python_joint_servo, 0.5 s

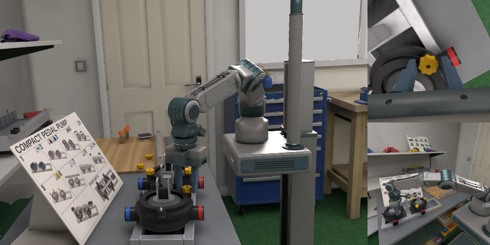R joints -78 61 -42 53 37 76 166, 384 595 974, 0 0 -100, -86 52 0, 38. Torso joints 545. Base. Camera 434 1627 1399, -5 -97 -22, -100 6 -4
arm.servo_j([-1.366, 1.070, -0.725, 0.933, 0.642, 1.329, 2.898])
arm.gripper.move(0.038)
torso.move(0.545)
base.move(0.000, 0.000, 0.000)

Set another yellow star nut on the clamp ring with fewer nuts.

arm.servo_j([-1.367, 1.030, -0.728, 0.933, 0.621, 1.355, 2.871])
